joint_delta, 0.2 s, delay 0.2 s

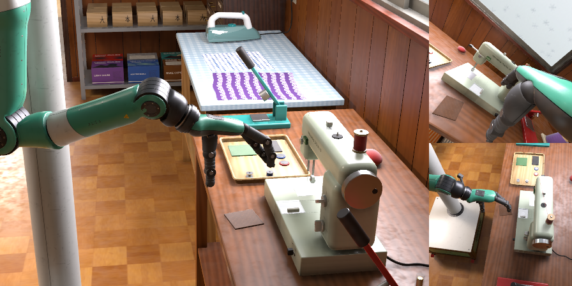R joints -70 -14 127 17 -59 -26, 165 465 199, 7 31 -95, -6 95 31, 119, tips 21 -14 152, 30 130 154, 6 130 155. Camera 1519 217 863, -91 13 -40, 14 99 1

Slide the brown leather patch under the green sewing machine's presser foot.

R436476409564550409500t500500500i500500500m500500500
